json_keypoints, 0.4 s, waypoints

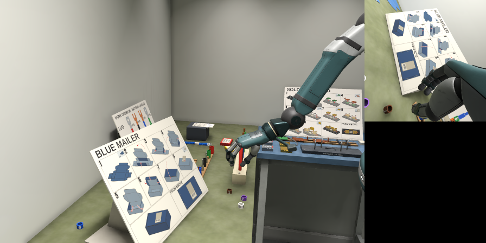R 540 171 941, 41 -10 -91, 76 59 28, 28, tips 15 25 125, 24 68 126, 7 68 126. Base. Camera 303 1157 1339, 40 -88 -25, -91 -41 0
{"arm": {"points": [490.8, 182.9, 1050.0, 521.4, 157.2, 934.4, 557.9, 185.5, 947.8], "thumb": [15.1, 25.2, 124.6], "index": [24.2, 68.1, 125.6], "middle": [6.8, 68.5, 125.6]}, "base": [0.0, 0.0, 0.000]}

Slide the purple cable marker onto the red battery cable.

{"arm": {"points": [502.1, 187.4, 1015.2, 485.6, 187.0, 894.0, 531.2, 202.5, 897.3], "thumb": [15.2, 25.0, 124.7], "index": [24.2, 68.2, 125.6]}}
